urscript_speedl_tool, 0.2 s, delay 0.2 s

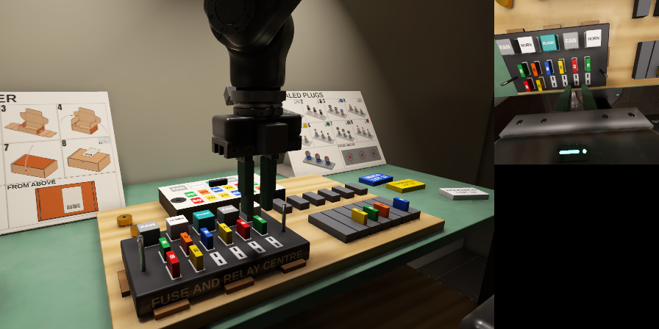R 14 152 380, 0 100 0, 87 0 49, 20. Camera 270, 0 25 97, 100 0 0

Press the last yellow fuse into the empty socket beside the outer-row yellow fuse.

speedl(in_tool([0.000, 0.232, 0.003, 0.00, 0.00, 0.00]), a=5)
rq_move(209)
